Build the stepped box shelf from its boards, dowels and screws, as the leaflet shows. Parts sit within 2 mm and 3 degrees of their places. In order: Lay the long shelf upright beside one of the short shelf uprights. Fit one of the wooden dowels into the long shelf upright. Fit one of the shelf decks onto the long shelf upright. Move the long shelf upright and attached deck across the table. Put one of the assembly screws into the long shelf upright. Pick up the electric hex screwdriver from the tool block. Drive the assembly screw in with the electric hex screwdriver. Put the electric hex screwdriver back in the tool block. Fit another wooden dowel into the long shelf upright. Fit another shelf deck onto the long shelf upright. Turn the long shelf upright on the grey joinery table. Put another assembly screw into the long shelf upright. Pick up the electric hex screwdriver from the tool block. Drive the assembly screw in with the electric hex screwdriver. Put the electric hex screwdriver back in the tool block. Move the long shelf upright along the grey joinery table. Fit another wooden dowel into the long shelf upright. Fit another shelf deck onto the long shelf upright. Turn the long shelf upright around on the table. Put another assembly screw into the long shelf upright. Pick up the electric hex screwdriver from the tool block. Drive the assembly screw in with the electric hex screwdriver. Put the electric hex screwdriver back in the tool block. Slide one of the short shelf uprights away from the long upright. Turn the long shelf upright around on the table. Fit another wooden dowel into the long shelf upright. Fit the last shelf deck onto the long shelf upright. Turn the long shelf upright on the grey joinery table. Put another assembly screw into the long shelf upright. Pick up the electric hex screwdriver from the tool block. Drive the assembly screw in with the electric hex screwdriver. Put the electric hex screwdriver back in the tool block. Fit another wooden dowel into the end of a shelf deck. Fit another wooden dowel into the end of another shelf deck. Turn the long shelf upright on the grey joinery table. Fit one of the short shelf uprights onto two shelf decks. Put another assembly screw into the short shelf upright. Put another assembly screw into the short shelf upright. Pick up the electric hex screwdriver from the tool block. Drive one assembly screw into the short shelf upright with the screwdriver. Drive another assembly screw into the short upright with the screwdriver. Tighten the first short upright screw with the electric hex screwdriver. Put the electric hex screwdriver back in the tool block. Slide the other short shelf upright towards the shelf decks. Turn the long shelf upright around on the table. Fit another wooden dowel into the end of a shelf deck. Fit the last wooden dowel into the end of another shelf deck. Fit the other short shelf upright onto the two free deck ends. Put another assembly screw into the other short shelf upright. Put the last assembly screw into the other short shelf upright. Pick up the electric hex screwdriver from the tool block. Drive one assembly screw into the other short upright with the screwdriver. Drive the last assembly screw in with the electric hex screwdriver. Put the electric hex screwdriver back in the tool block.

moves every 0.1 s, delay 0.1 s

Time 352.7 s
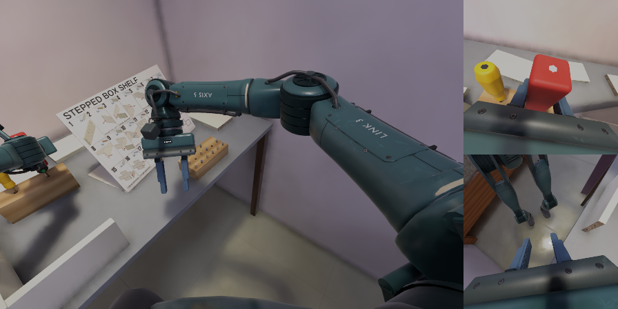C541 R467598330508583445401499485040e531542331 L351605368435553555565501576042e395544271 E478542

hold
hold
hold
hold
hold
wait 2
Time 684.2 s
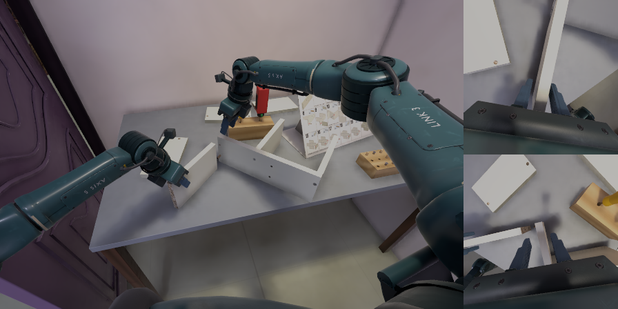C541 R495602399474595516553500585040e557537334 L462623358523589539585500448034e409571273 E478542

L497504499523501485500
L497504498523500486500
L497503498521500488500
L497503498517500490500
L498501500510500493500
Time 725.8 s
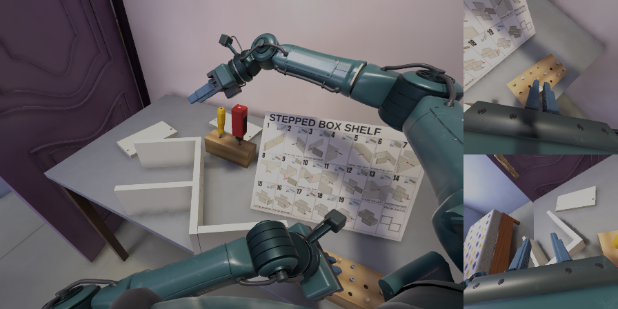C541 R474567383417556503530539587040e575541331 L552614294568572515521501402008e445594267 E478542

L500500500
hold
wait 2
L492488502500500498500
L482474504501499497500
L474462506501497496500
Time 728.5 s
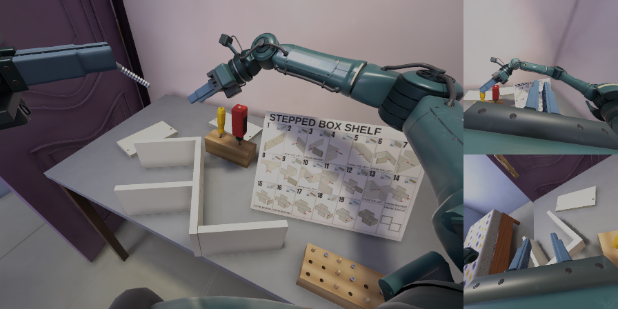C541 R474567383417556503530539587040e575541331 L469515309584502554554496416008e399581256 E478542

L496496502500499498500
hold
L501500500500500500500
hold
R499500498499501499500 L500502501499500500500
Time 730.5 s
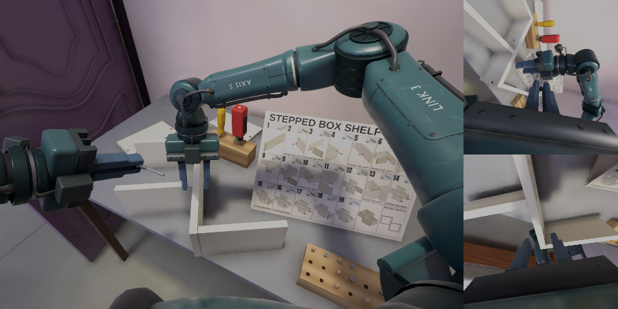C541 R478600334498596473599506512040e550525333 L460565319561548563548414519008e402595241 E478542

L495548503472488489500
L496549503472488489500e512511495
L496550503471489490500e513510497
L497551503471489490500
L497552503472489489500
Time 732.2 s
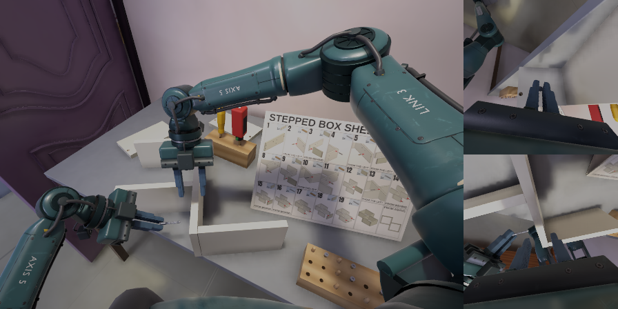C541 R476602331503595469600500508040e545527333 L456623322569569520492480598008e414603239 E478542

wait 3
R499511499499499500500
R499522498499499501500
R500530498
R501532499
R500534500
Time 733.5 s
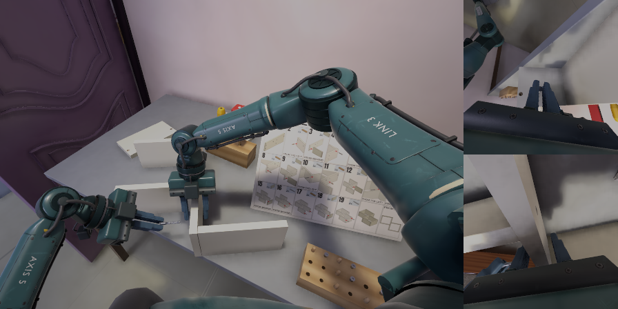C541 R476627331502595468600501509040e541541333 L456623322569569521492480598008e414603239 E478542

hold
hold
R500500500500500500460
hold
hold
hold
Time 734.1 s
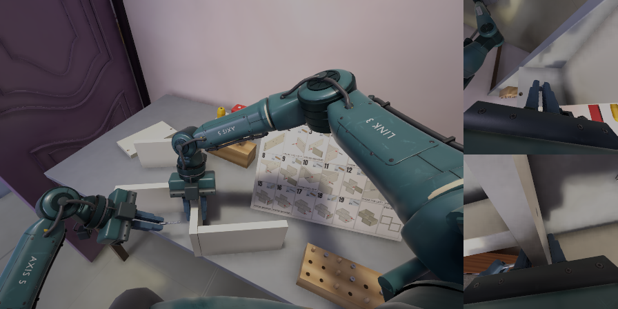C541 R476627331502595467600501509029e541542333 L456623322569569521492480598008e414603239 E478542

hold
hold
hold
hold
hold
hold
hold
R499500500
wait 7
L503501491
L507501482
L508502478500501500500e503508481
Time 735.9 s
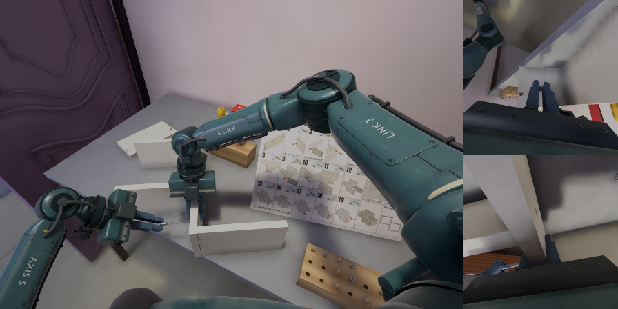C541 R476627331502595467600500509018e541542333 L456623322569569521492479598008e414604237 E478542

L508502480
L510501487
L511500494
L511500499
L509501500
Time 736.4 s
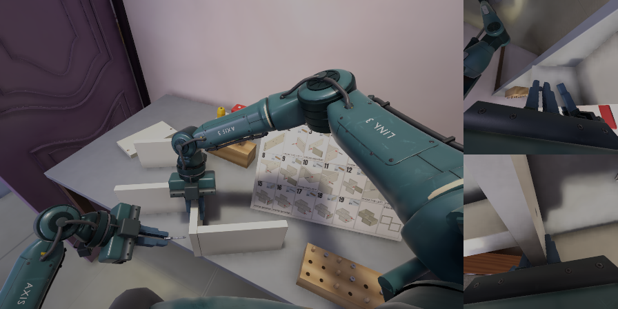C541 R476627331502595467600500509018e541542333 L462623313569569520492479598008e415607230 E478542

hold
L501500500
hold
hold
L502500500
R498500500 L505500501
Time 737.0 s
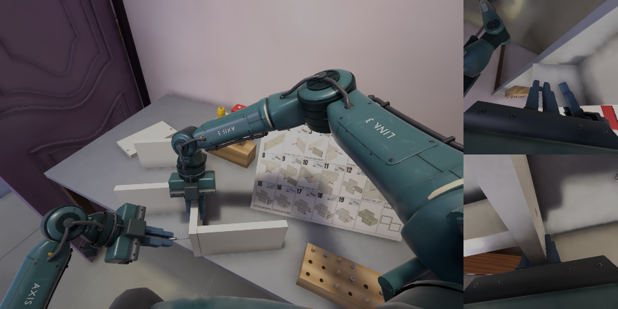C541 R476627331502595467600500509018e541542333 L464623313569569520493480598008e416607231 E478542

R498500500500501500500 L506500501
L506500501
R498500499 L507500501
R497500499500502500500 L509499501
R496500499 L511499501
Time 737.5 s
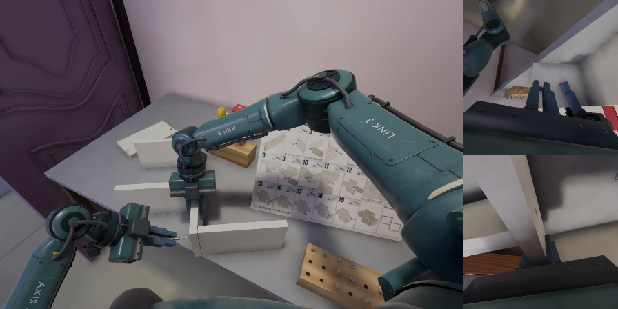C541 R476627331503595467600500509018e541542333 L466624313569570520493480598008e417607231 E478542

L512500501501500498500
L504501500
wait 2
L503500500
L504500500
L505500500
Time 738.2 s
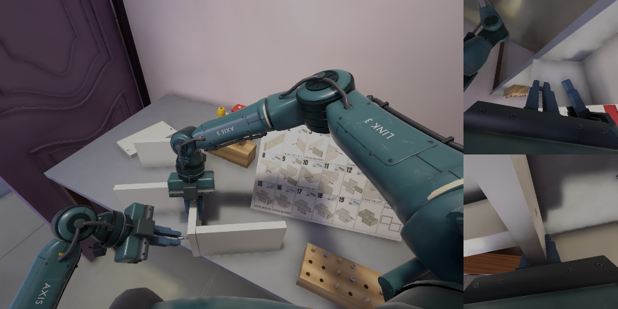C541 R475627331502595467600500508018e540542333 L469623313569569521492479597008e419608231 E478542

L506500500
L506500500
L507500500
hold
R497500499500502501500
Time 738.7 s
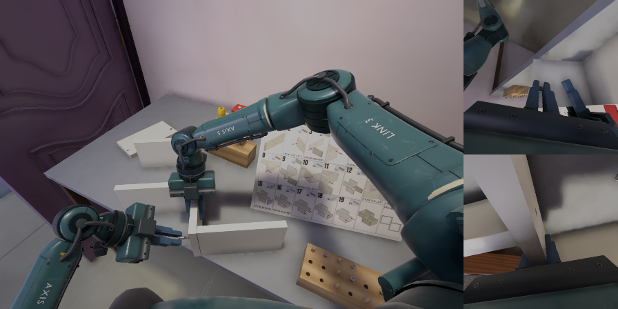C541 R476627331502595467600500509018e540542333 L469623313569569521492479597008e419608232 E478542

hold
hold
R498500499500501500500 L503500500
R500500499500500500522 L501500500500501499515
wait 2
R500500500500500500500
hold
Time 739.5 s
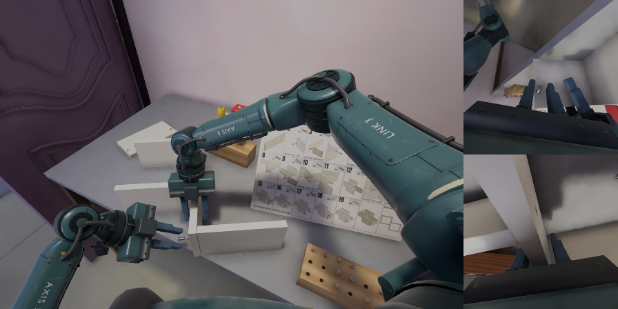C541 R476627330502595467600500509040e540542333 L470623313570569520493479597023e419608232 E478542

hold
hold
hold
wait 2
R500498500 L498500499
R500486500 L492497499
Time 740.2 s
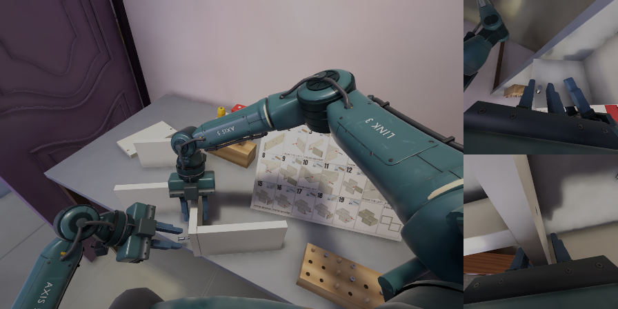C541 R476627330502595467600500509040e540542333 L470623313570569520492479597023e419608232 E478542

R500470501 L485493499
R500456501e507473501 L482486499
R500450500e508469500 L482480499e491495503
R500456500 L486480499
R500468500 L490484499
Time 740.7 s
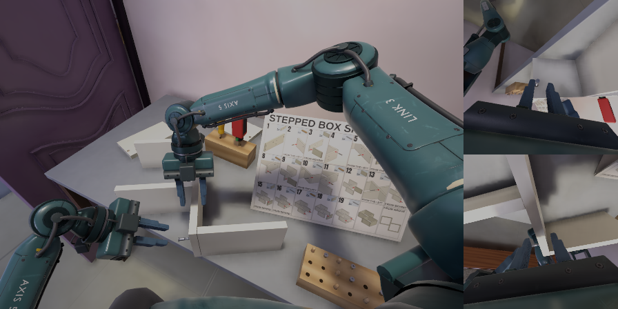C541 R476608331502595468600501509040e544531334 L461617313570569520492479597023e415606232 E478542

R499483500 L495491500
R500495499
L500500500
hold
hold
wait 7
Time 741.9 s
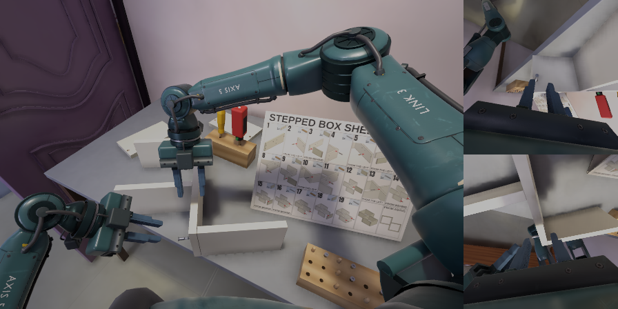C541 R476601330503595467600500509040e545527333 L460613312570569520492479598023e413605233 E478542

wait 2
L495489503504500502500
L488477506510500504500
L481466509517501506500
L477461511522501507500
L474463512524501508500
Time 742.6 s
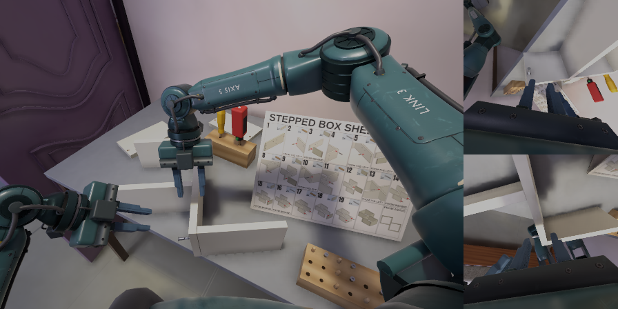C541 R476601330503594467600500509040e545527333 L454603315565569532495461592023e409603233 E478542

L474470512524501508500
L479479510520501506500e494499493
L485488507514501504500e498501494
L492494504507500502500
R500500501 L498498501502500501500
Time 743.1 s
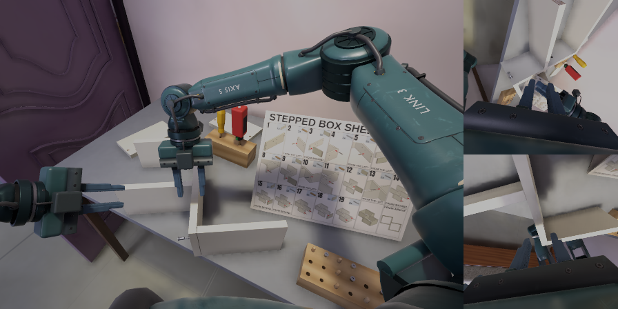C541 R476601330503594467600500509040e545527333 L443590320559561553503433574023e404601230 E478542

hold
L500501500500500500500
hold
L500500500 B500500499
B499500493
B498500481
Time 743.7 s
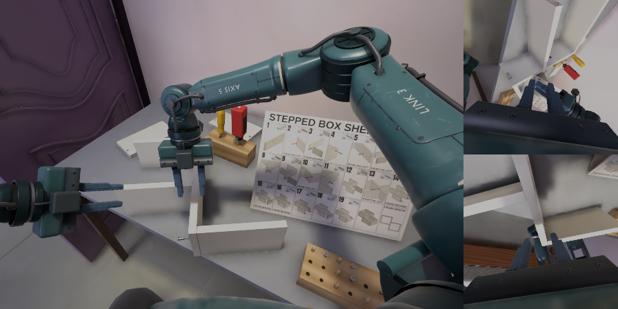C541 R476601331503595467600500509040e545527333 L443590321558560555503431572023e404601230 E478542

B496500468
R501500500 B494500455
B493500445
B492500436
B492500430
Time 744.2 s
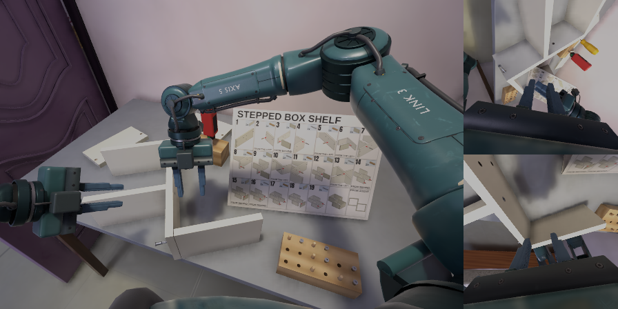C541 R476601331503595467600500509040e542527334 L443590321558560555503431572023e404601228 E478542

B491500426
B491500424
B491500426
B492500430
B492500436
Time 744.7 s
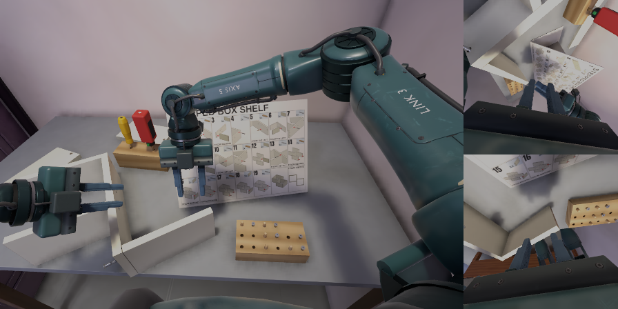C541 R476601331502595467600501509040e542527335 L443590321558560554503431573023e403601228 E478542

B493500444
B495500455
B496500468
B498500481
hold
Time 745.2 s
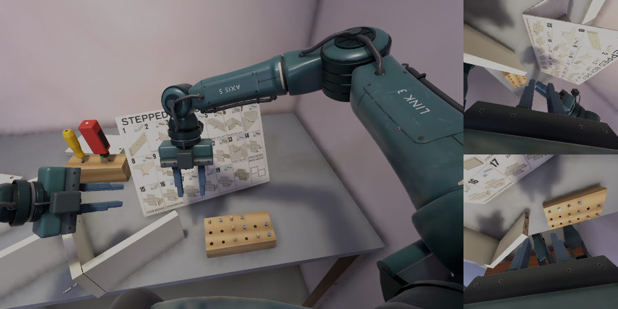C541 R476601331502594467600501509040e545527333 L443590321558560554503431573023e404601230 E478542

hold
L492498507503502507540 B500500500
L484496513506505515540
L476497519508507522540
L471500522510509526537
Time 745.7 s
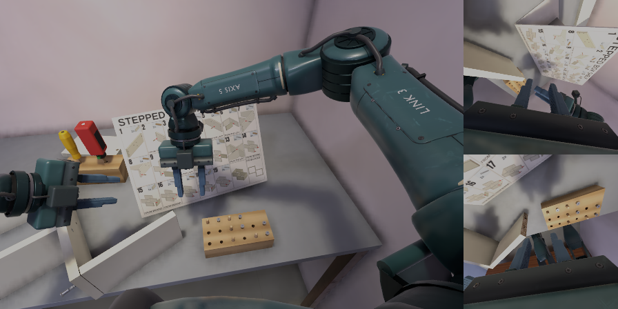C541 R476601331503595467600500509040e545527333 L438589324552565555517429568038e401598233 E478542

L467502523512509528500
L466505522513509528500
L466508522512509528500
L466510521512509528500
L465511520513509528500
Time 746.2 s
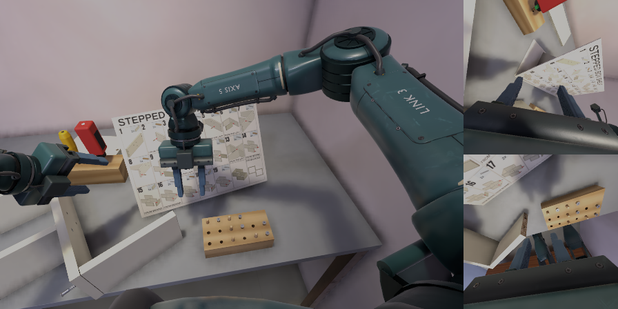C541 R476601331503595467600500509040e545527333 L420592337525573564564438546070e393589237 E478542

L466511520513510528500
L467510520512509528500
L469509520512509528500
L471507520512509528500
L474504520512509527500
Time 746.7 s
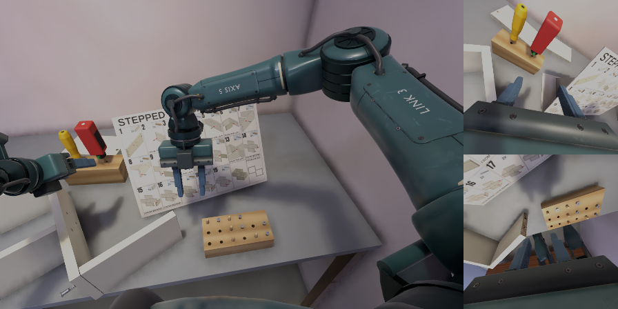C541 R476601331503595467600500509040e545527333 L402597347502564577594473520070e389586235 E478542

L479501516510507522500
L486500511507505515500
L493499506504503508500
hold
hold
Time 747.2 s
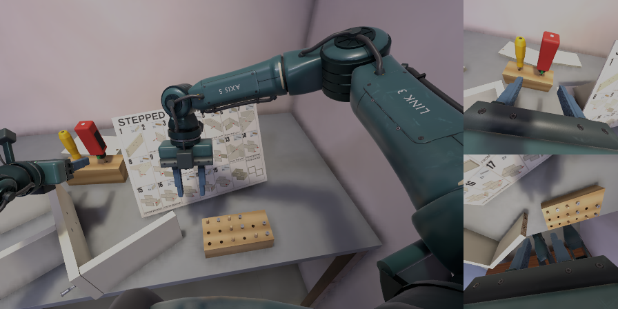C541 R476601331503595467600500509040e545527333 L394598354493552585600501508070e388585234 E478542

hold
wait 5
L501506513
L501511527
L501514536501501500500
L500514538
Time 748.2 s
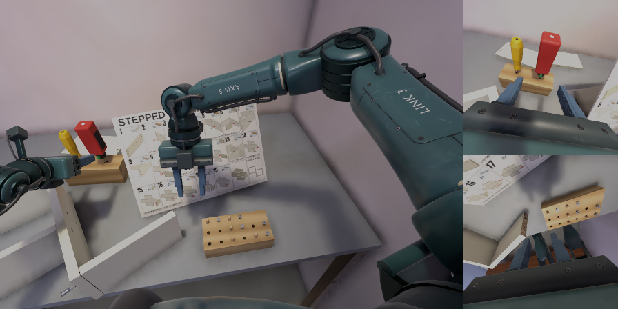C541 R476601331503595467600500509040e545527333 L394601361493552585600500508070e391585239 E478542

L500511535
L500507531
L499503528
L499501527
L499500525
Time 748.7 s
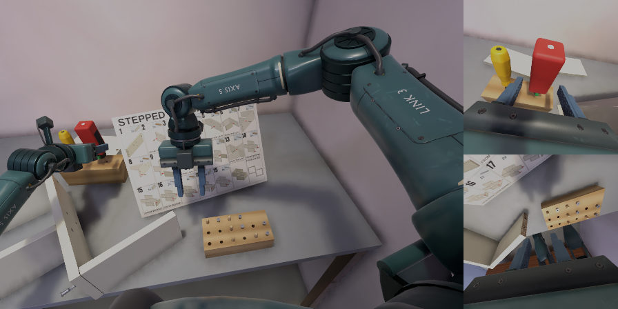C541 R476601331503595467600500509040e545527333 L394605379493551586600500507070e399582256 E478542

L498500522
L499500513
hold
hold
hold
L499500500500500500460
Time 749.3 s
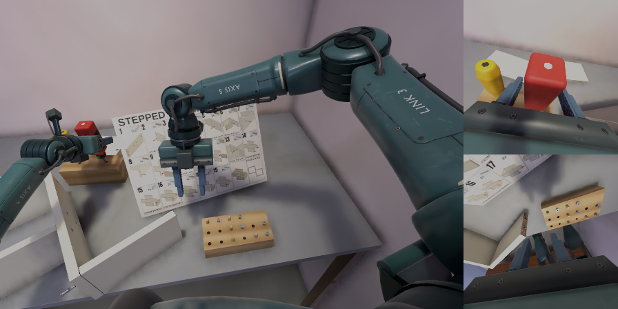C541 R476601331503595467600500509040e545527333 L393605386493551586600500508070e403577265 E478542

L500500500500500500460
L500500500500500500460
hold
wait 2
L500500500500500500460
L500500500500500500460
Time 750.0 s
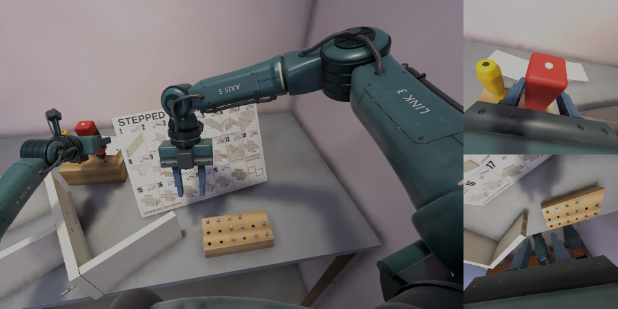C541 R476601331503595467600500509040e545527333 L393605386493551586600500508054e403577265 E478542

L500500500500500500460
L500500500500500500490
L500500500500500500490
L500500500500500500490
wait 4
L500488500
L500475500
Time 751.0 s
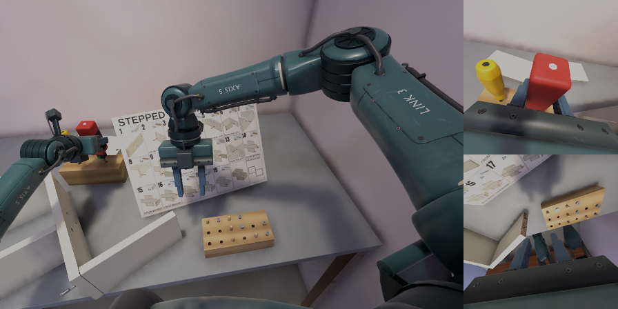C541 R476601331503595467600500509040e545527333 L393605386493551586600500508042e403577265 E478542

L500466500
L500466499
L500467499
L501469494
L506478478500501500500
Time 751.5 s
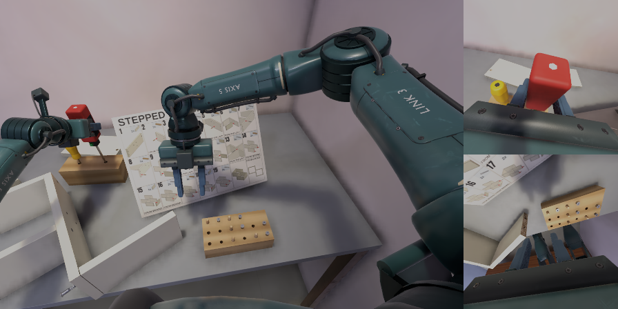C541 R476601331503594467600500509040e545527333 L393590386493552585600501508042e400573265 E478542

L512486461500503500500
L522493452500506500500
L532495451500508500500
L536495451500508500500
L536495451500509500500
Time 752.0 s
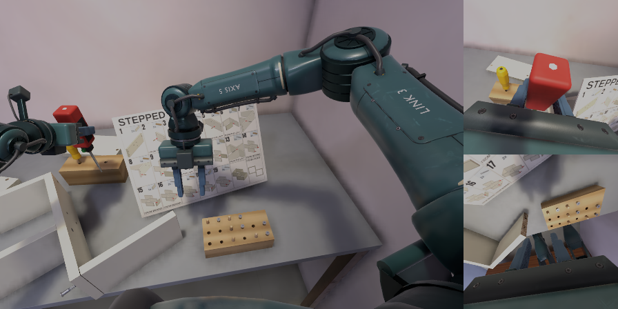C541 R476601331503594467600500509040e545527333 L403583366499552586600501500042e391578249 E478542

L536496451500509500500
L535496453500509499500
L529496461499507499500
L521498472499505500500
L512499485500503500500
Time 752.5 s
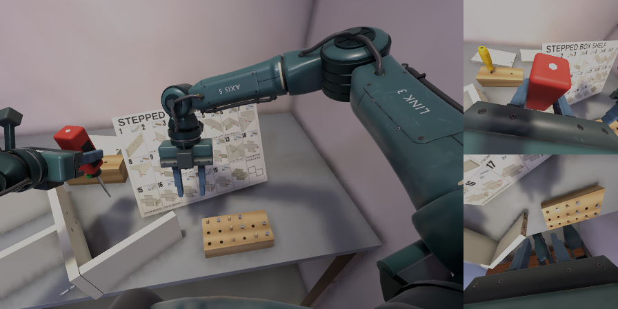C541 R476601331503594467600500509040e545527333 L420581343511552585599500487042e385581232 E478542

hold
hold
hold
hold
hold
hold
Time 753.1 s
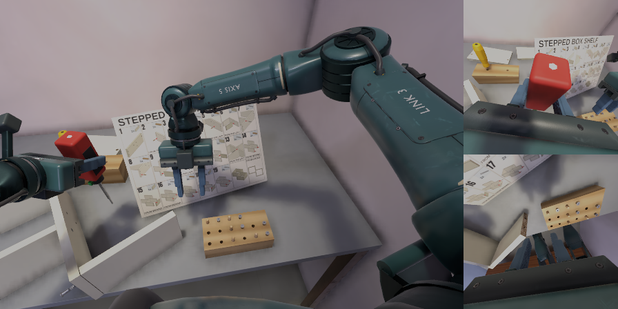C541 R476601331503594467600500509040e545527333 L424580338514552584599500483042e384581230 E478542

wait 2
L494492504498499496500
L487484510496498491500
L480477516495496486500
L475475519494495482500
L471478522493495479500
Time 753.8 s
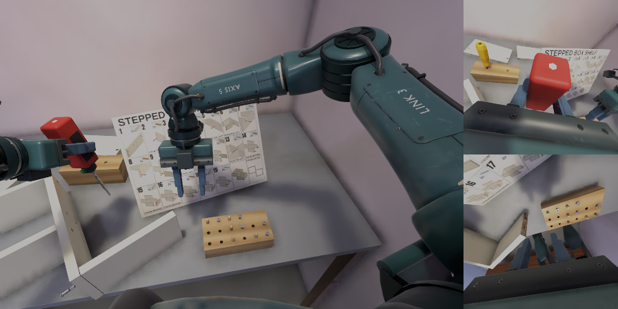C541 R476601331503595467600500509040e545527333 L417573343519555582598483488042e383578234 E478542

L472484522493495479500
L477492518494495483500
L483497513496496488500
L491499507498498494500
L497499502500499498500
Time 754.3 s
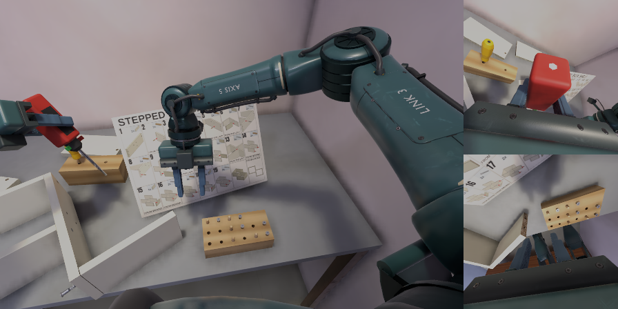C541 R476601331503595467600500509040e545527333 L405568353530555577588453499042e384574244 E478542

hold
L500499499
B500500501
B498503508
B494507520
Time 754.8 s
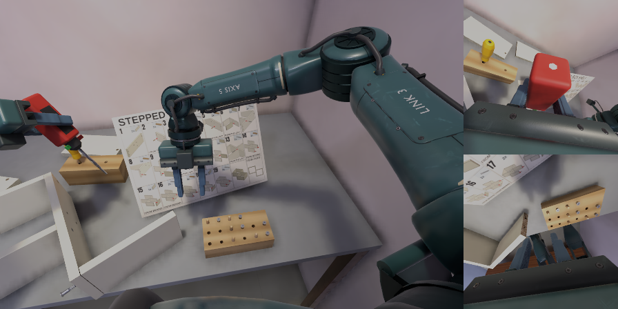C541 R476601331503594467600500509040e545527333 L405568353530555578588453499042e385574244 E478542

B490512535
B486516549
B483519559
B481521566
B480523571
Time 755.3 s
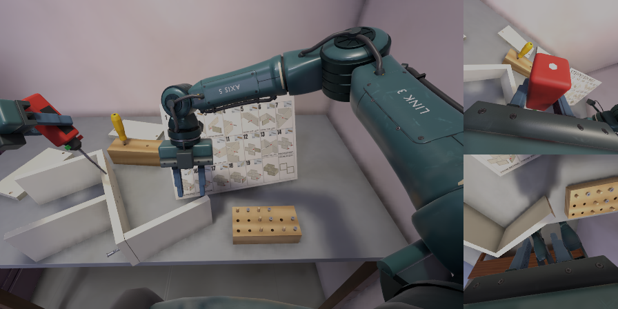C541 R476601331503594467600500509040e549527333 L405568353530555578588453499042e386574248 E478542

B479523573
B480522571
B481521565
B484518557
B487515546
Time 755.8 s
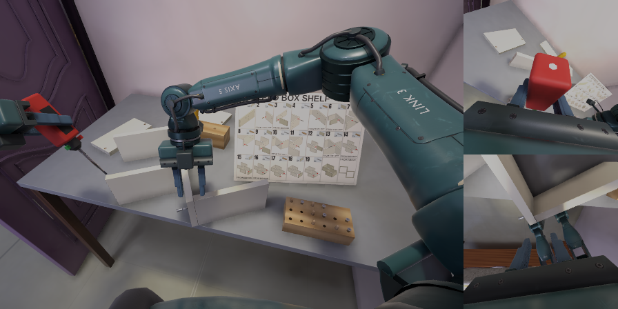C541 R476601331503594467600500509040e548527333 L405568353530555578588453499042e386574248 E478542

B491510533
B495506518
hold
hold
hold
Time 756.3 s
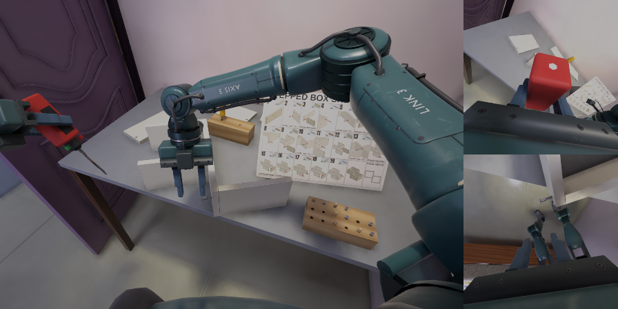C541 R476601331503595468600500509040e545527333 L405568353530555578588453499042e385574244 E478542

hold
hold
R505500502500492499500 L502505496494495496500
R511500505499483498500 L505513491487490492500
R514500506498475497500 L509521487482485488500
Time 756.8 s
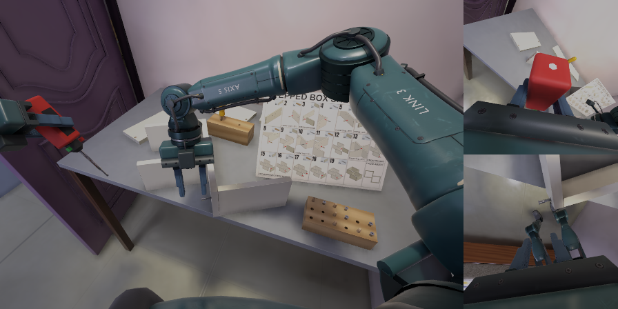C541 R477601331505594468599500513040e545527333 L405569352529557577587451503042e385574244 E478542

R514500506498471497500 L513526484479482485500
R513499505499469497500 L518531482477481484500
R511498503499468497500 L521534481477481483500
R509497501498467497500 L525537481477480483500
R507497500498468497500 L526539482477480484500
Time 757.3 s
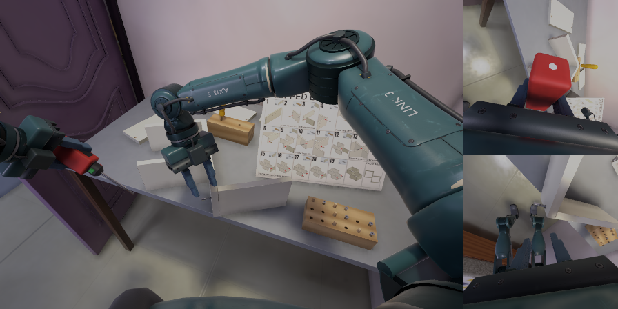C541 R484601334528593475574496567040e540528333 L414586343525578557559441555042e387576245 E478542

R505497498499468497500 L528540483477481484500
R503496497499468497500 L528541485477481484500
R501496495498468497500 L528542487477481483500
R500496494498468497500e489491496 L527543490477480483500
R499496493499468497500 L524542493477480484500
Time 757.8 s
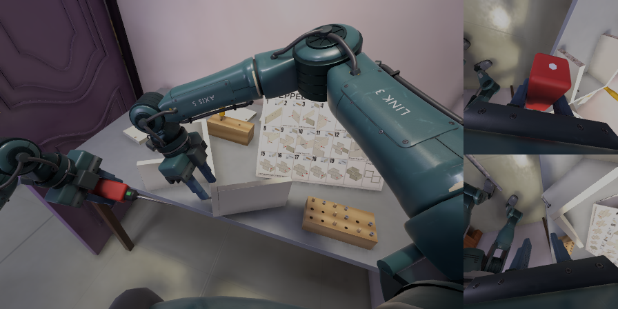C541 R486599333542590492528495596040e534526331 L428607335533588534520458589042e395585248 E478542

R498496493499468497500 L521540496479482485500
R497497492498468497500 L516532499483485488500e521512507
R497497492498469497500 L511523501487489491500e516508507
R497498491498469497500 L505511501493494495500
R497499491498468497500
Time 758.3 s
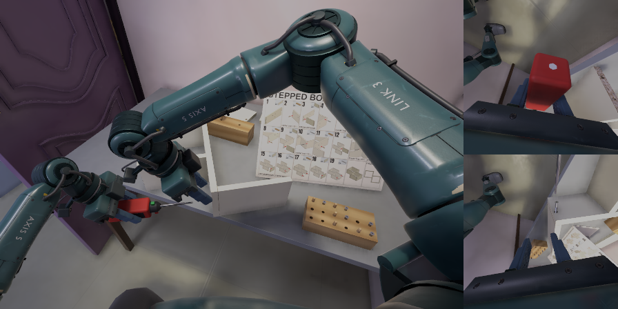C541 R485597329545588517469498595040e530521329 L438626334548586515484492598042e406592251 E478542

R498499491499468497500
R499501491499469497500 L500499500
R499503492498469497500
R500504492498468497500
R502505492498469497500
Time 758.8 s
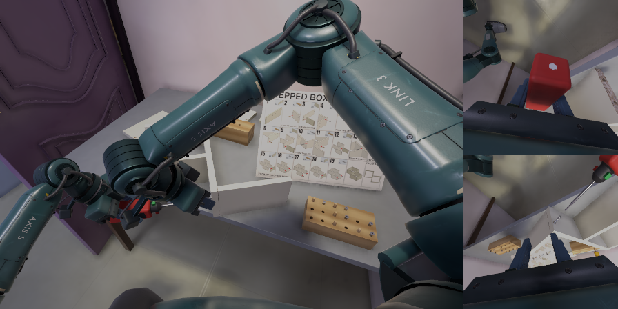C541 R484598324531586540417504555040e529518328 L438627334549586514482493598042e406592252 E478542

R504506493498470497500e507493500
R504506495499476498500
R503504496499483499500
R501502498499491499500
hold
